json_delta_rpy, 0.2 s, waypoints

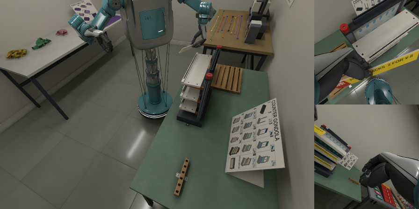R 392 -396 1227, 43 25 -86, 75 43 50, 19, tips 15 30 125, 24 64 126, 6 64 125. L 405 177 1119, -25 -59 -77, -71 -43 56, 1, tips 14 -38 125, 23 -51 126, 7 -55 125. Base. Camera 1213 -452 1600, -63 25 -74, 42 91 -5

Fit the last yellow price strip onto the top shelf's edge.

{"right": {"position": {"x": -0.1, "y": -0.1, "z": 0.2}, "rotation": {"roll": 0.1, "pitch": 0.0, "yaw": 0.0}, "grip": 0.21, "thumb": {"thumb_x": 0.1, "thumb_y": -0.8, "thumb_z": 0.0}, "index": {"index_x": 0.0, "index_y": 0.4, "index_z": 0.1}, "middle": {"middle_x": 0.0, "middle_y": -0.1, "middle_z": -0.1}}, "left": {"position": {"x": 38.4, "y": -29.8, "z": 27.6}, "rotation": {"roll": 2.5, "pitch": 0.3, "yaw": 1.0}, "grip": 0.00, "thumb": {"thumb_x": 3.5, "thumb_y": -11.0, "thumb_z": -3.2}, "index": {"index_x": -0.4, "index_y": 1.4, "index_z": -1.1}, "middle": {"middle_x": -0.6, "middle_y": 3.4, "middle_z": -1.2}}, "base": {"forward": -0.1, "left": 0.0, "turn_left": 0.0}}
